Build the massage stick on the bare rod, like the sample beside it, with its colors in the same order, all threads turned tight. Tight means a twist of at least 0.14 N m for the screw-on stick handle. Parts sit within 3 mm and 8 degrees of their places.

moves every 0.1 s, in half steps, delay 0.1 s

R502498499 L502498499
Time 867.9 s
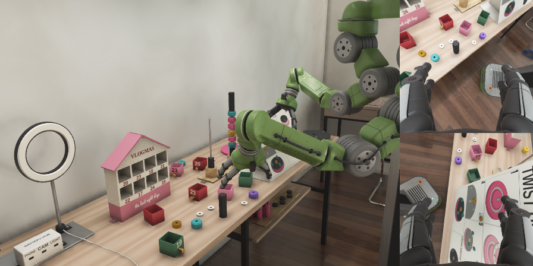C517 R585611630460585465417482553126t518426647i518574647m482574647r482426647e641575583 L531611498497580559598490518126t518574647i518426647m482426647r482574647e604587473

hold
hold
R503500500
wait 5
R503498500501498502500 L502498499500502503500t500499500i500501500m500501500r500499500
R509492508511486504500e500502503 L497498497499516511500t500494500i500506500m500506500r500494500
R516486516521470506500e498500507 L493494495499532524500t500488500i500512500m500512500r500488500
R522482526530454511500e498494510 L488492492499548537500t500489500i500512500m500512500r500488500e496494498
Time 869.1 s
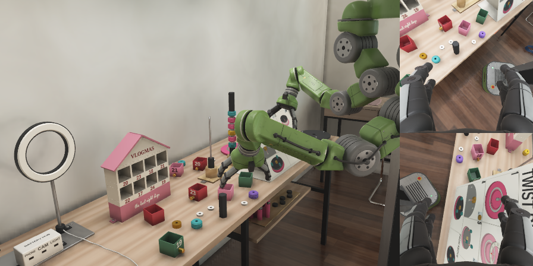C517 R586610631461586467414478546126t518426647i518574647m482574647r482426647e641575583 L531611498498581559599496510124t518570647i518430647m482430647r482570647e604587473

R527480532537442513500e498492510 L484490490499560545500t500491500i500511500m500511500r500489500e481486493
R532480536541434512500 L481490487497570549500t500494500i500511500m500511500r500489500
R532480538546430511500e498486507 L479488487496574555500t500495500i500511500m500511500r500489500
R532484538545428510500e498496507 L480488488498574557500t500495500i500511500m500511500r500489500e489492496
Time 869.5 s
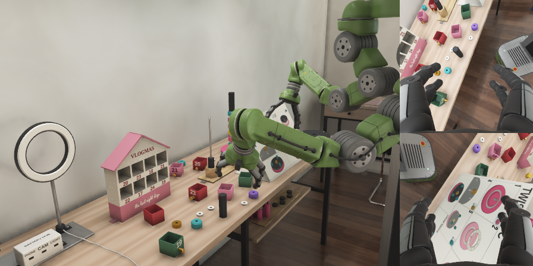C517 R592606638465590475407464497126t518426647i518574647m482574647r482426647e641573585 L527609496498580559589529465096t518558647i518445647m482445647r482555647e601584472

R532486538543426508500e498498510 L480488488498574557500t500493500i500511497m500511497r500489497
R532488538542424504500e498498510 L480488485496574555500t500492499i500511492m500511492r500489492e487488497
R532488538540424501500e498498510 L480486488496574555500t500491500i500512487m500512487r500488487
R535488539538422499500 L477480498492574556500t500491496i500505493m500505493r500495493
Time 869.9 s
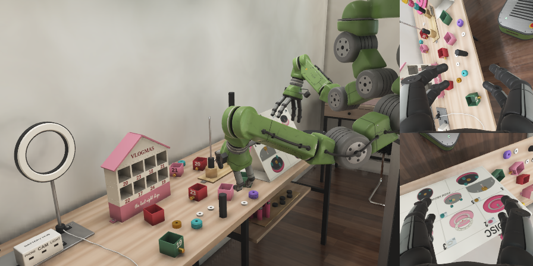C517 R598604647471595487427470439126t518426647i518574647m482574647r482426647e640572587 L522607493497580559540555427073t518549646i518460642m482460642r482540642e596580470

R535488539537422498500e498498510 L477472506485572557500t500491493i500504493m500504493r500496493
R533492537536422493500e498508510 L483474517482570557500t500491490i500503495m500503495r500497495
R533494540535422492500e497512513 L488474523479572556500
R533496540534422490500 L492476525477572553500t500496494
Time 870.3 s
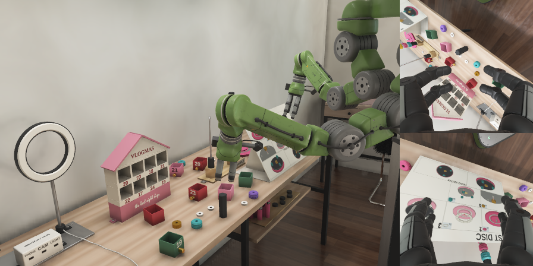C517 R606602657479598500481496402126t518426647i518574647m482574647r482426647e640572590 L517601496492585552465546418052t518536637i518468632m482468632r482532632e593575473

R532496538532422489500e498512510 L491476523475572552500t500497495
R532496536531422484500e498516510 L491476523476574549500t500497498i500502499m500502499r500498499
R533498537530420483500e499512508 L491478523474576547500t500495501i500509497m500509497r500491497
R533500537527420480500 L489476522472578544500t500500499i500499500m500499500r500501500
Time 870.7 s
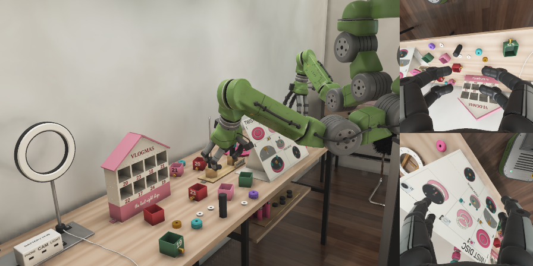C517 R612601665485598510532515406126t518426647i518574647m482574647r482426647e640574592 L514597500486590542420516442048t518533633i518469631m482469631r482531631e593573477

R532500538526422478500e499510506 L489476522470578543500i500497501m500497501r500503501
R533500537525422477500 L488476523469578541500t500502498
R533500537525422474500 L487478521469578538500t500500499
R532500536521426472500e501512504 L488476520467578535500
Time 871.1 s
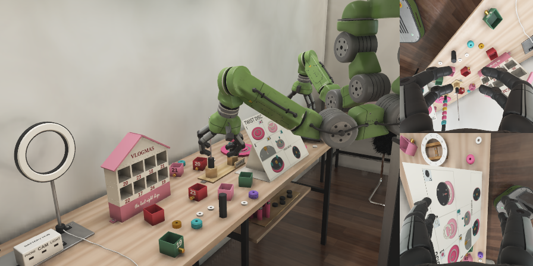C517 R620602675493597523585518450126t518426647i518574647m482574647r482426647e640576593 L511592506479593531403477504049t518533632i518468631m482468631r482532631e593569483

R530502533518432472500 L487476519463580533500
R526500528516442476500 L488478520463580531500
R521500522512454480500 L488478520463580528500
R514500514508470485500 L490478519462580526500
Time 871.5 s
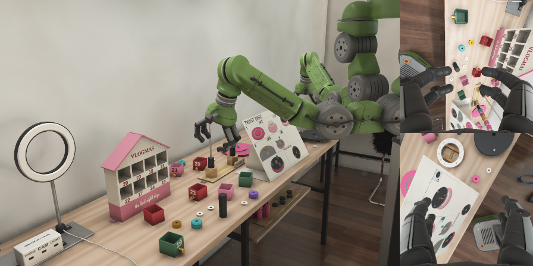C517 R625602681498595532600504493126t518426647i518574647m482574647r482426647e640577594 L507588510473594520431467564049t518532631i518468631m482468631r482532631e592564488

R509500508505482491500 L490478519460578523500
L491480518460576520500
R503498500502498499500 L492482515461572519500
L493484514466560515500
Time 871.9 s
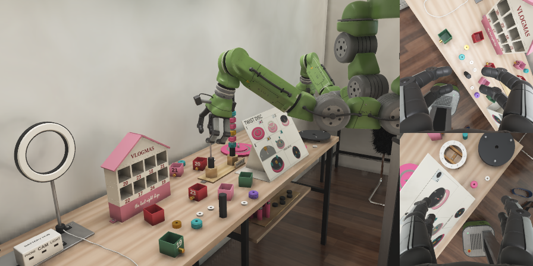C517 R626603683500594534600500501126t518426647i518574647m482574647r482426647e640577594 L505584513467594510475481595049t518532631i518468631m482468631r482532631e592561492

L496486511472546510500
L498490504481532505500
L500494503488520502500
L500496500494510502500
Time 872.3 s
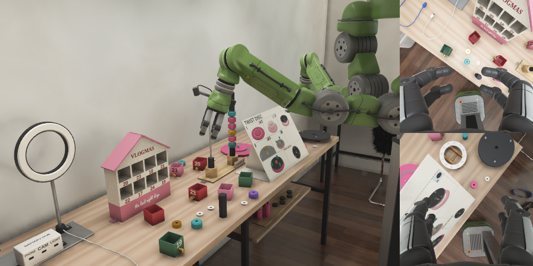C517 R626602683500594534600500501126t518426647i518574647m482574647r482426647e640577593 L503581516463593504508499600049t518532631i518468631m482468631r482532631e593558495

hold
R503498497 L503500497
hold
hold
hold
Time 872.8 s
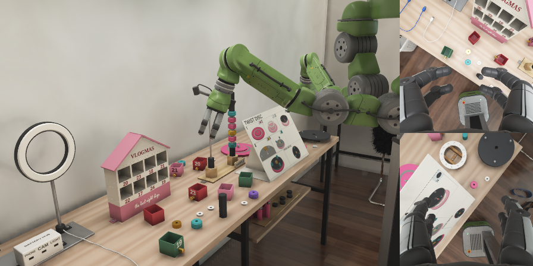C517 R626602683500594534600500501126t518426647i518574647m482574647r482426647e640577593 L503581516463593503510500600049t518532631i518468631m482468631r482532631e593558495

R503498497 L505498496
R505498496
L505498496
hold
hold
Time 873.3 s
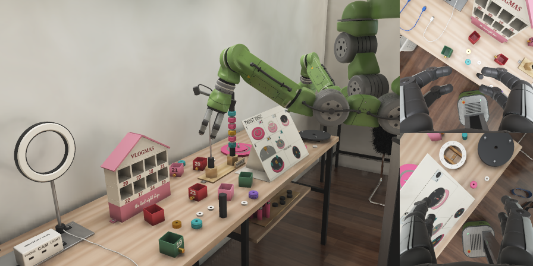C517 R627602683500594534600500501126t518426647i518574647m482574647r482426647e640577593 L504581515463593503510500600049t518532631i518468631m482468631r482532631e593558495

hold
B501501498
B505503491
B510506482
B516510472
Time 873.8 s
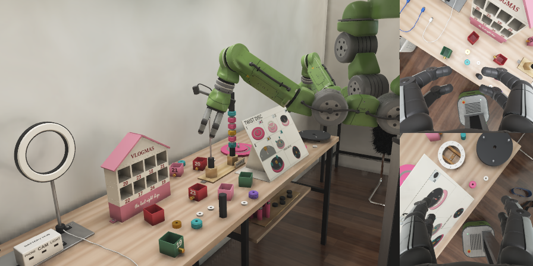C517 R629602682501594534600500499126t518426647i518574647m482574647r482426647e640577592 L502581519462593504512500599049t518532631i518468631m482468631r482532631e591558496

B521513462
B526516453
B530518446
B535521439
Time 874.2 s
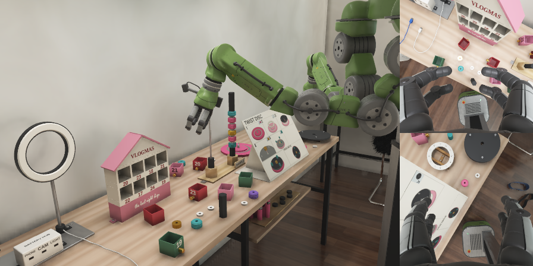C517 R639602679505594534599500485126t518426647i518574647m482574647r482426647e638577588 L491581533464593509525500597049t518532631i518468631m482468631r482532631e576558499

B538522432
B541523427
B543524423
B545526420
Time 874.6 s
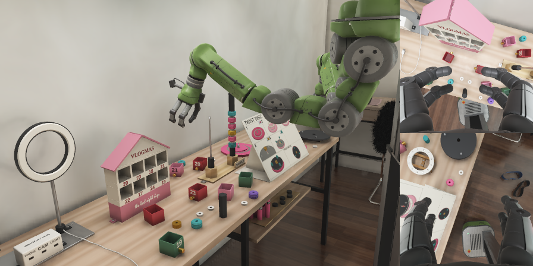C517 R652602672511594532595500467126t518426647i518574647m482574647r482426647e635577584 L480581556466593516543500590049t518532631i518468631m482468631r482532631e560558506

B546526418
B547526418
R501498498 B546526419
B545525421
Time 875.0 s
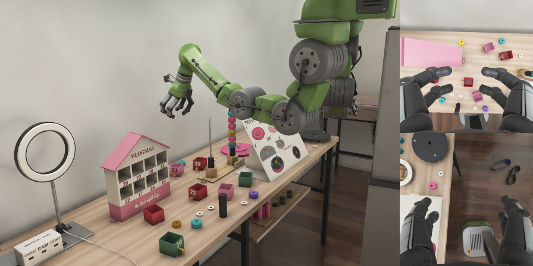C517 R667602660519594529584500445126t518426647i518574647m482574647r482426647e630577579 L472581589471593524563500577049t518532631i518468631m482468631r482532631e538558521

B543524424
B540523429
B537522433
B533520440
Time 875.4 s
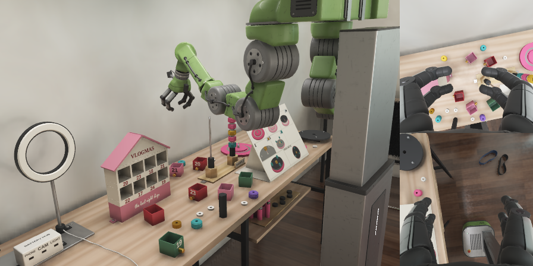C517 R677602646525594524570500428126t518426647i518574647m482574647r482426647e623577575 L471581621477593529579500561049t518532631i518468631m482468631r482532631e521558539

B529517448
B525515456
B520512464
B514509473
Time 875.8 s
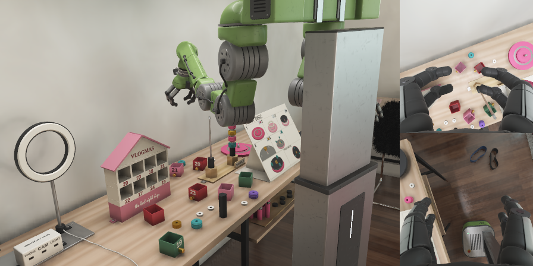C517 R683602635528594519557500418126t518426647i518574647m482574647r482426647e617577573 L476581643482593533588500548049t518532631i518468631m482468631r482532631e510558557

B508505484
B503502494
hold
hold
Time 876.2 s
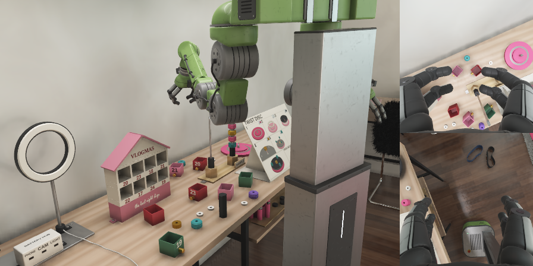C517 R684602632529594519555500416126t518426647i518574647m482574647r482426647e616577573 L477581646483593533589500545049t518532631i518468631m482468631r482532631e509558560

hold
hold
hold
R498500498 L498502498
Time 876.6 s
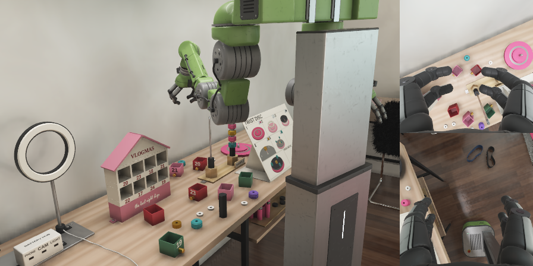C517 R684602632529594518555500416126t518426647i518574647m482574647r482426647e616577573 L477581646483593533589500545049t518532631i518468631m482468631r482532631e509558560

R501510496e500512500 L501510496e500512500
R501524496e500526500 L501524496e500526500
R501538496e500538500 L501536496e500538500
R500546498e498544500 L500546498e500544500
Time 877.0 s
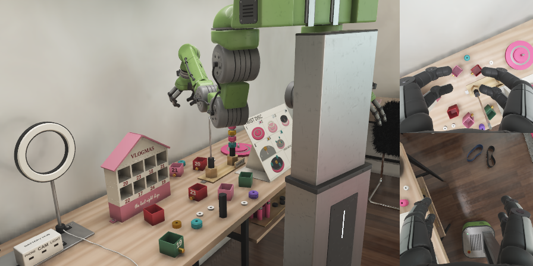C517 R685607632529594519555500416126t518426647i518574647m482574647r482426647e616582573 L478586646483593533589500545049t518532631i518468631m482468631r482532631e509563560

R498550498e498548498 L500550498e500548500
R498546498e500548500 L498548496e500548500
R499544496e500546500 L499546496e500546500
R501542496e500544500 L499542496e500544500
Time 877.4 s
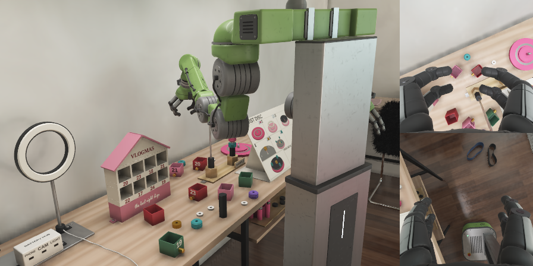C517 R684617632529594518555500416126t518426647i518574647m482574647r482426647e616590573 L477596646483593533589500545049t518532631i518468631m482468631r482532631e509571559

R499540496e500542500 L499540496e500542502
R500540498e500542502 L499538496e500542502
R500540498e500544502 L500540498e500542502
R500540498e500544500 L500542498e500542502
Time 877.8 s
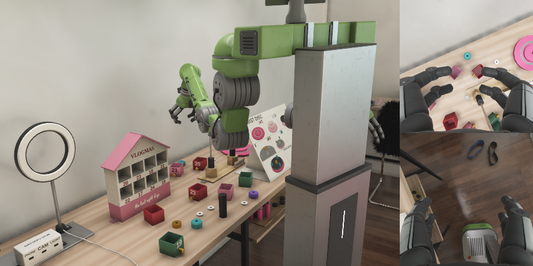C517 R684626632529594519555500416126t518426647i518574647m482574647r482426647e616599572 L477605646483593533589500545049t518532631i518468631m482468631r482532631e509581559

R500542498e500544500 L500542498e500542500
R500542498e500542500 L499540496e500542500
R499538496e500540500 L499538496e500542502
R499528496e502536502 L499530496e499536504
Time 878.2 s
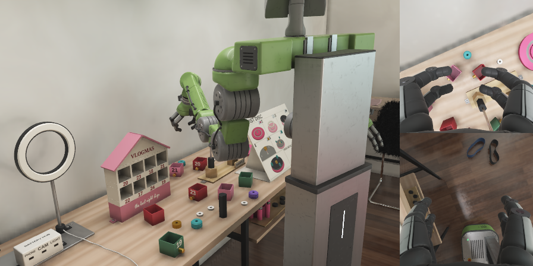C517 R684637632529594519555500416126t518426647i518574647m482574647r482426647e616611573 L477615646483593533589500545049t518532631i518468631m482468631r482532631e509592559

R500516498e502524504 L500516498e499522504
R500504498
hold
hold
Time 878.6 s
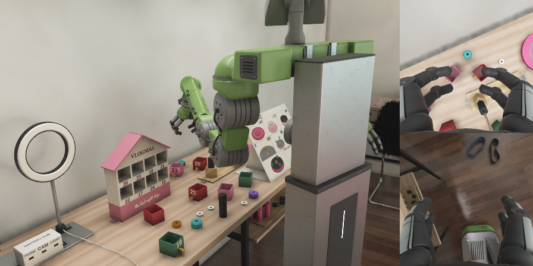C517 R684639632529594518555500416126t518426647i518574647m482574647r482426647e617614573 L477617646483593533589500545049t518532631i518468631m482468631r482532631e509595560

hold
hold
R513498510 L493514511502498500500
R529498525 L485530526506498501500
R536500532 L480552537508496501500
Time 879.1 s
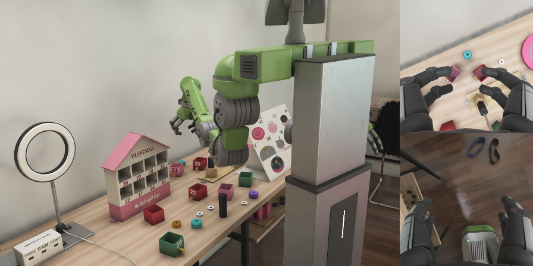C517 R686639633529594518555500416126t518426647i518574647m482574647r482426647e617613574 L477619647483593534589500546049t518532631i518468631m482468631r482532631e509595560

R536500530 L477568541510496499500
R527498521 L475580543510498501500
R518498512 L476580545512498502500
L479566555511498505500
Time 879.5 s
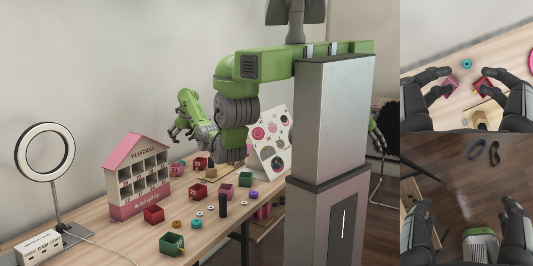C517 R693639640528594518555500416126t518426647i518574647m482574647r482426647e624612580 L472632657482591538588498548049t518532631i518468631m482468631r482532631e507600563

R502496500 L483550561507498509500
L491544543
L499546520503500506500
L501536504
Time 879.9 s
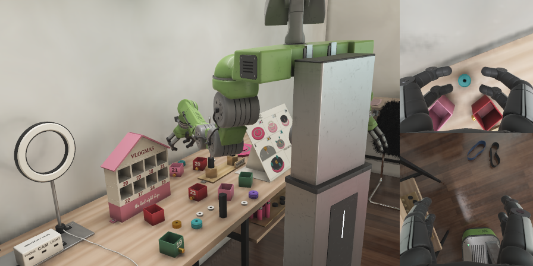C517 R694639641529594518555500416126t518426647i518574647m482574647r482426647e625612581 L469646669477588541587500549049t518532631i518468631m482468631r482532631e506600569

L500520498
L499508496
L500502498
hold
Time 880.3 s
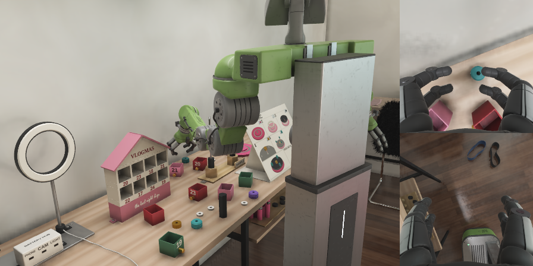C517 R694639640529594519555500416126t518426647i518574647m482574647r482426647e625612581 L469650669476588542587500549049t518532631i518468631m482468631r482532631e506602569

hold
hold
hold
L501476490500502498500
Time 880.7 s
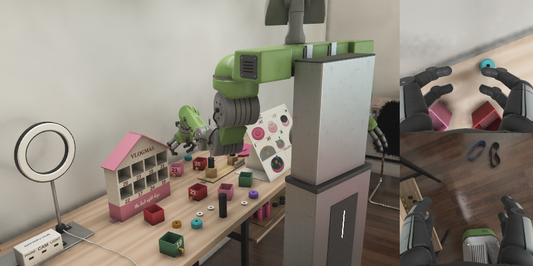C517 R694639641529594518555500416126t518426647i518574647m482574647r482426647e625612581 L469650669476587542587500549049t518532631i518468631m482468631r482532631e506602569

L501452480499502496500
L506436455497502492500
L512428432495504489500
L512404436493502491500
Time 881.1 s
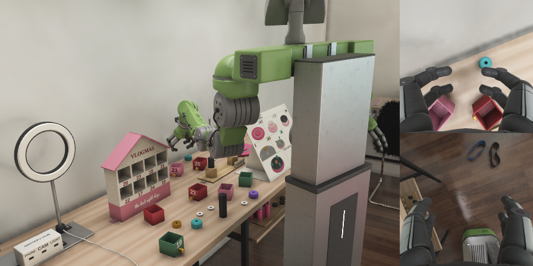C517 R694639641529594518555500416126t518426647i518574647m482574647r482426647e625612581 L470642665479588542588498548049t518532631i518468631m482468631r482532631e506602566

L512384452491502495500
L514378464490500499500
L514386468490500501500
L514402470492500501500
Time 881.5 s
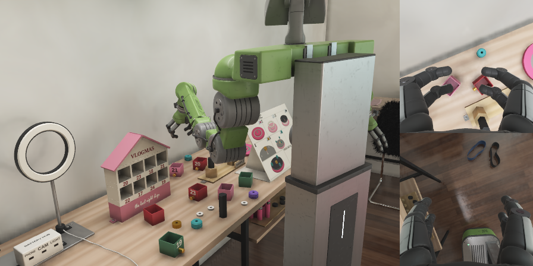C517 R694639640529594519555500416126t518426647i518574647m482574647r482426647e625612581 L472620654483591538588497546049t518532631i518468631m482468631r482532631e506595564

L515422472494500499500
L513448476
L508468481496500501500
L503486490
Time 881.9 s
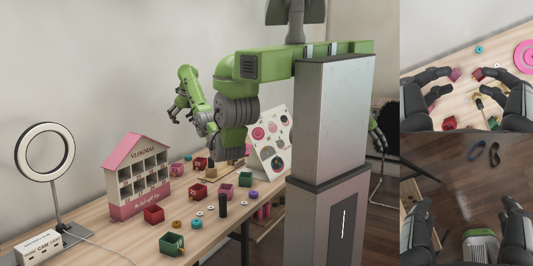C517 R694639641529594518555500416126t518426647i518574647m482574647r482426647e625612581 L475604648483592535589499546049t518532631i518468631m482468631r482532631e507586564

hold
hold
hold
L499498496
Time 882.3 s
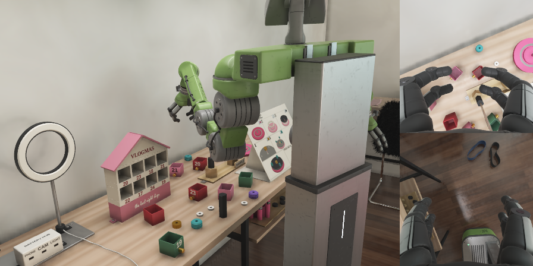C517 R694639641529594518555500416126t518426647i518574647m482574647r482426647e625612581 L476602647482593533589500546049t518532631i518468631m482468631r482532631e507584564

B500495503
B501485509
B502474515
B503465520
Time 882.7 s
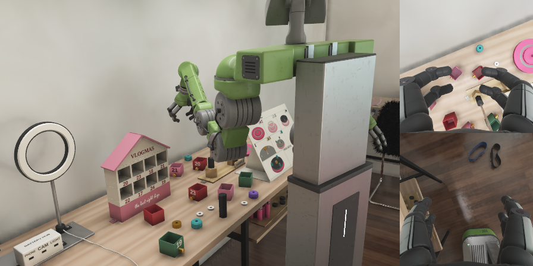C517 R694638644529594519556500417126t518426647i518574647m482574647r482426647e626612583 L476602647482593533588500548049t518532631i518468631m482468631r482532631e508584565

B504457525
B505451529
B505446532
B506443534
